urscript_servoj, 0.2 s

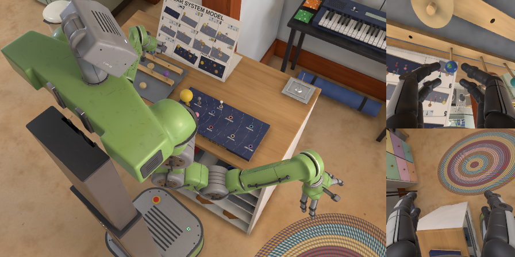R joints 52 -10 53 85 132 131 -93, 378 -573 1076, 26 -33 -91, -96 6 -29, 126, tips 18 -74 147, 18 74 147, -18 74 147, -18 -74 147. L joints 28 5 15 88 153 90 64, 562 454 943, 48 26 -84, -47 88 0, 39, tips 18 27 146, 18 -27 147, -18 -27 146, -18 27 147. Torso joints 819. Base. Camera -215 -575 2260, 36 37 -85, 67 -74 -3
servoj([0.9023, -0.1730, 0.9315, 1.4897, 2.3084, 2.2865, -1.6288]) # right
rq_move(0) # right
set_thumb([0.018, -0.074, 0.147]) # right
set_index([0.018, 0.074, 0.147]) # right
set_middle([-0.018, 0.074, 0.147]) # right
set_ring([-0.018, -0.074, 0.147]) # right
servoj([0.4875, 0.0958, 0.2552, 1.5427, 2.6710, 1.5739, 1.1087]) # left
rq_move(177) # left
set_thumb([0.018, 0.027, 0.146]) # left
set_index([0.018, -0.027, 0.147]) # left
set_middle([-0.018, -0.027, 0.146]) # left
set_ring([-0.018, 0.027, 0.147]) # left
set_torso([0.819])
set_base([0.000, 0.000, 0.0000])

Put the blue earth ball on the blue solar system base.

servoj([0.4881, 0.1011, 0.2537, 1.5371, 2.6725, 1.5711, 1.1093]) # left
rq_move(195) # left
set_thumb([0.018, 0.023, 0.146]) # left
set_index([0.018, -0.022, 0.147]) # left
set_middle([-0.018, -0.022, 0.146]) # left
set_ring([-0.018, 0.022, 0.147]) # left
set_base([0.000, 0.000, 0.0002])
